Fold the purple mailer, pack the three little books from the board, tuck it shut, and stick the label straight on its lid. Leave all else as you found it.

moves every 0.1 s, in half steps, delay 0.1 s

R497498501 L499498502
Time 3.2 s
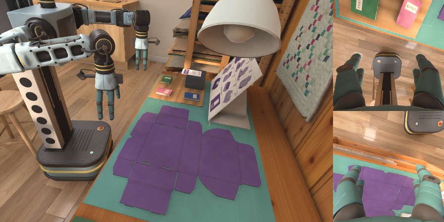C536 R459600390500600500496500600112t519434631i519566631m481566631r481434631e387554365 L478599491500600500504500400112t519566631i519434631m481434631r481566631e443559558

R497494501 L499496502
R497486501e502490501 L499486502e501486498
R496472502e503476499 L496472502e501472498
R496456502e502462501 L496454502e501458498
R496440502e504466500 L496442502e499450497
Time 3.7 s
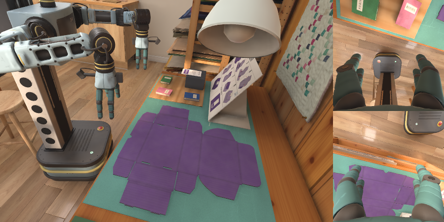C536 R459598390500600500496500600112t519434631i519566631m481566631r481434631e387552365 L478597491500600500504500400112t519566631i519434631m481434631r481566631e443557558

R497444501e504466500 L499444502e500452496
R497452501e503468499 L499452502e499456497
R497460501e503464499 L499460502e501460498
R496456502e500460500 L497458501e501458498
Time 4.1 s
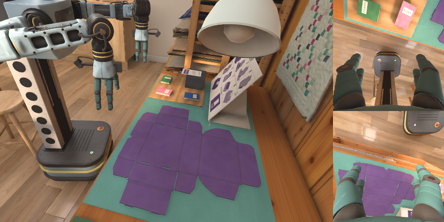C536 R459589390500600500496500600112t519434631i519566631m481566631r481434631e388545365 L478588491500600500504500400112t519566631i519434631m481434631r481566631e443549558

R496454502e502460501 L496454502e501456498
R496458502e500462500 L496456502e501458498
R497462501e501464498 L498460503e501460498
R497458501e500462500 L499458502e501458498
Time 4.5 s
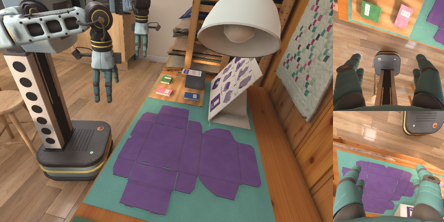C536 R459582390500600500496500600112t519434631i519566631m481566631r481434631e388538365 L478581491500600500504500400112t519566631i519434631m481434631r481566631e443542558

R497454501e500458500 L499456502e501458498
R496452502e502460501 L497454501e499456497
R496456502e503464499 L497456501e499458497
R496456502e500464500 L499456502e501458498
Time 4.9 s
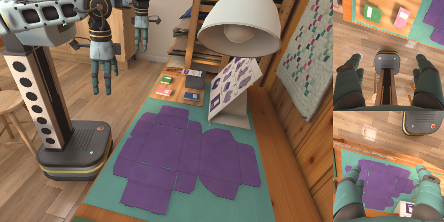C536 R459574390500600500496500600112t519434631i519566631m481566631r481434631e388531365 L478574491500600500504500400112t519566631i519434631m481434631r481566631e443535558

R497458501e500464500 L499458502e501460498
R496460500e499462497 L498462503e501462498
R496460500e500460500 L496460502e500460500
R496462502e498452499 L496464502e500460500
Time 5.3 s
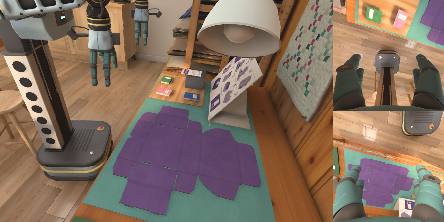C536 R459567390500600500496500600112t519434631i519566631m481566631r481434631e388524365 L478567491500600500504500400112t519566631i519434631m481434631r481566631e443527557

R496474502e498458499 L496472502e500468500
R496486502e500476500
Re500496500 L499496502
hold
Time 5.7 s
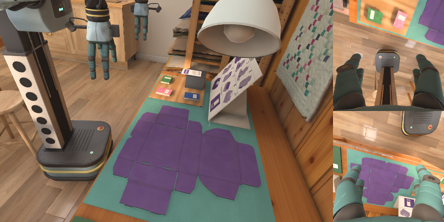C536 R459563390500600500496500600112t519434631i519566631m481566631r481434631e387516365 L478562491500600500504500400112t519566631i519434631m481434631r481566631e443522558

hold
hold
hold
B500498499
B502493497
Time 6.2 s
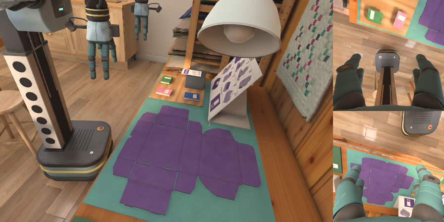C536 R459563390500600500496500600112t519434631i519566631m481566631r481434631e387516365 L478562491500600500504500400112t519566631i519434631m481434631r481566631e443522558

B505484492
B508474488
B510464483
B511456480
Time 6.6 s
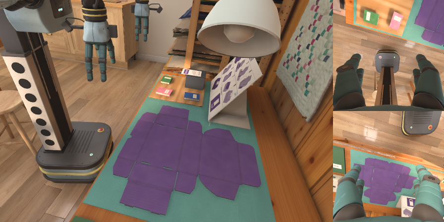C536 R459562383500600500498500600112t519434631i519566631m481566631r481434631e387516358 L480562484500600500502500400112t519566631i519434631m481434631r481566631e447522550

B513450477
B514445475
B516441472
B516438471
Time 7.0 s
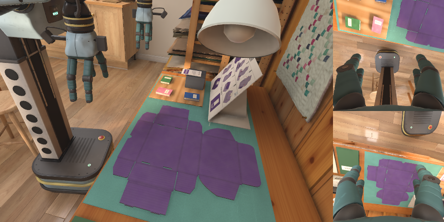C536 R458562356500600500505500600112t519434631i519566631m481566631r481434631e384516337 L485562455500600500495500400112t519566631i519434631m481434631r481566631e456522524

B516437471
B516438471
B516440472
B515444474
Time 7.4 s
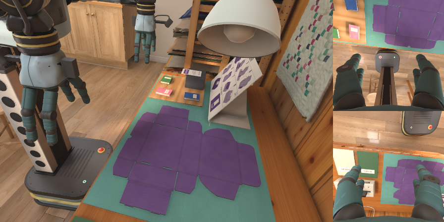C536 R453563322500600501513500599112t519434631i519566631m481566631r481434631e378516310 L489562419500600501487500401112t519566631i519434631m481434631r481566631e466522491

B513449477
B511456479
B510463483
B508472487
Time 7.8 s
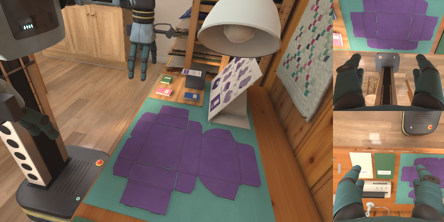C536 R447563295500600501520499598112t519434631i519566631m481566631r481434631e371516287 L489562388500600501480501402112t519566631i519434631m481434631r481566631e472522462

B506481491
B503490495
hold
hold
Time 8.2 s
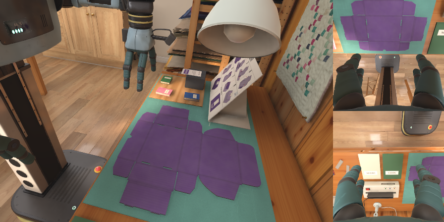C536 R444563284500600501523499597112t519434631i519566631m481566631r481434631e368516278 L489562376500600501477501403112t519566631i519434631m481434631r481566631e474522450

hold
hold
hold
hold
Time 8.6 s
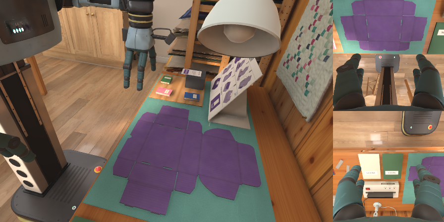C536 R444562284500600500523500597112t519434631i519566631m481566631r481434631e368516278 L489562377500600500477500403112t519566631i519434631m481434631r481566631e473522450

L494500498496500502500
L487502491487500509500e501504506
L474506478478502517500e502504511
L460506462467500526500e501512520
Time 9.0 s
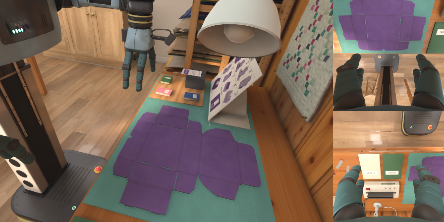C536 R444563284500600500523500597112t519434631i519566631m481566631r481434631e368516278 L488562375498600498477498403112t519566631i519434631m481434631r481566631e473522450

L447500449455498537500e503514525
L436486437444494547500e502518534
L430468431431488556500e503520544
L431442425422478566500e501524550
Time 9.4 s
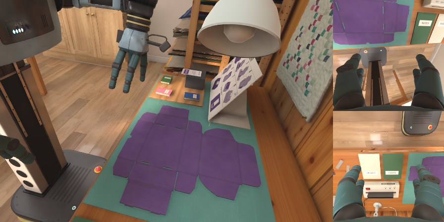C536 R444563284500600500523500597112t519434631i519566631m481566631r481434631e369517278 L480562367480595475481472406112t519566631i519434631m481434631r481566631e474524454

L446412425415466577500e498528558
L475386432415452585500e496534559
L515366448415436593500e492538564
L564362470419422600500e488538571
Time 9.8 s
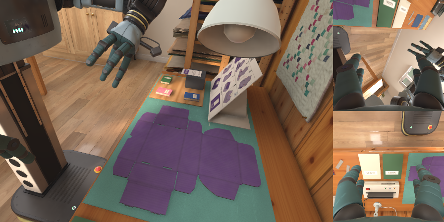C536 R444562284500600500523500597112t519434631i519566631m481566631r481434631e368516278 L470549353455559433516431429112t519566631i519434631m481434631r481566631e474528463

L618376497429408607500e484534573
L665410527442396613500e480534573
L697456552457390620500e480532561
L705504569471388626500e482528548
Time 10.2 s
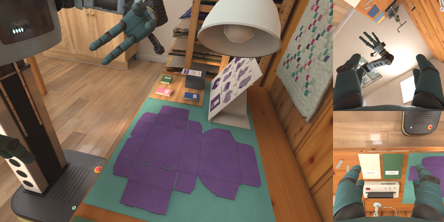C536 R444562284500600500523500597112t519434631i519566631m481566631r481434631e368516278 L486526348481501402580442484112t519566631i519434631m481434631r481566631e472533475

L687554572486394629500e489522521
L645602567504406631500e495516504
L594640565520418629500e499516490
L545670578537430624500e500512493
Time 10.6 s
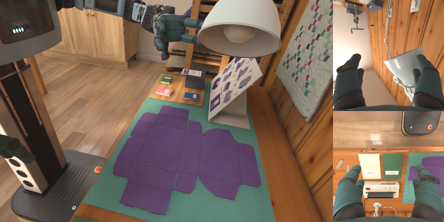C536 R444562284500600500523500597112t519434631i519566631m481566631r481434631e368516278 L520531359544501410589511544112t519566631i519434631m481434631r481566631e470536481

L510682611554440613500e497506505
L492680654567452595500e491502525
L487660696578462578500e485498542
L479634719579474565500e480494554
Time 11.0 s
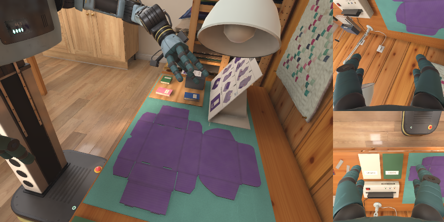C536 R444563284500600500523500597112t519434631i519566631m481566631r481434631e368516278 L526561377555556439546541579112t519566631i519434631m481434631r481566631e469538482

L470604718575484557500e477488559
L460576700565492551500e477492551
L457552667552496545500
L458534630540498538500
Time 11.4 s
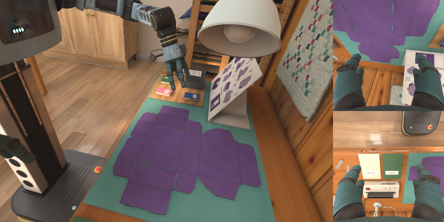C536 R444562284500600500523500597112t519434631i519566631m481566631r481434631e368516278 L522582413535591477525515596112t519566631i519434631m481434631r481566631e465537492

L466518590528500527500
L478508553517500518500
L490502527
hold
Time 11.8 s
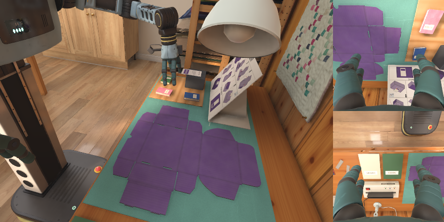C536 R444562284500600500523500597112t519434631i519566631m481566631r481434631e368516278 L516587431518598494523501597112t519566631i519434631m481434631r481566631e462536497

L498500503
hold
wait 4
L496498502
hold
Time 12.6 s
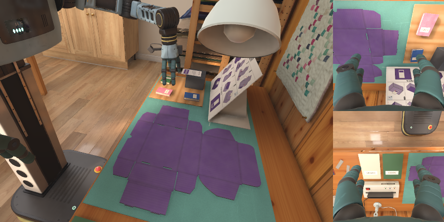C536 R444562284500600500523500597112t519434631i519566631m481566631r481434631e368516278 L516587432516599496523500597112t519566631i519434631m481434631r481566631e462535497

hold
hold
R517512511499500497500t500503500i500498500m500498500r500502500 L507508500t500497500i500503500m500503500r500497500
R538528519t500505502i500492503m500492503r500508503 L517516499499500497500t500494502i500508503m500508503r500491503
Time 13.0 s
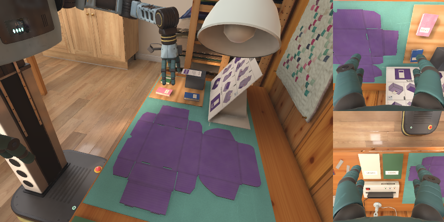C536 R444562284500600500523500597112t519434631i519566631m481566631r481434631e368516278 L516587433516599496523500597112t519566631i519434631m481434631r481566631e462535497

R555540526499500494500t500504500i500496500m500496500r500504500e569624504 L524522499t500496500i500504500m500504500r500496500
R563542528499500494500t500505501i500492502m500492502r500508502e567588510 L527524498499500497500t500494502i500510503m500510503r500490503
R562540530497500493500t500513503i500479504m500479504r500521504e559556512 L524522499499500497500t500485503i500523504m500523504r500477504
R561538532497500493500t500503499i500499499m500499499r500501499 L524522499t500497499i500501499m500501499r500499499
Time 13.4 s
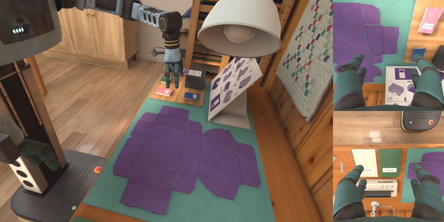C536 R454569288502600500523499597103t519440632i519559633m481559633r481441633e378534279 L520591432517598496523500597101t519559633i519442633m481442633r481558633e463537496

R559540530497500493500i500502497m500502497r500498497 L524522499499500497500t500501498i500496497m500496497r500504497
R560540529498500492500t500497497i500502496m500502496r500498496 L525522497499500497500t500504497i500496496m500496496r500508496
R561542527498500492500t500502499i500502498m500502498r500498498 L525522497t500499499i500498498m500498498r500502498
R560542529498500492500t500504500i500497499m500497499r500503499 L524522499499500497500t500496500i500502499m500502499r500498499
